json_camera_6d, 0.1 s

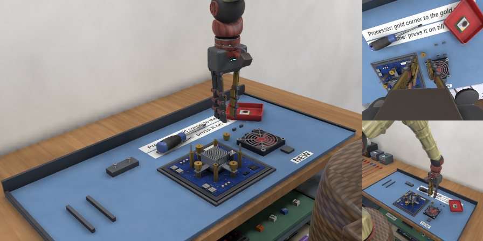R 122 -25 1172, 4 90 43, 87 -24 43, 28. Camera 596, -4 -90 -43
{"arm": {"position": [0.122, -0.025, 1.172], "rotation": [-0.496, -0.358, 0.791, 0.867, -0.245, 0.434], "gripper": 0.028}}

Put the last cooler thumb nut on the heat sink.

{"arm": {"position": [0.124, -0.001, 1.190], "rotation": [-0.746, -0.268, 0.609, 0.665, -0.352, 0.659], "gripper": 0.028}}
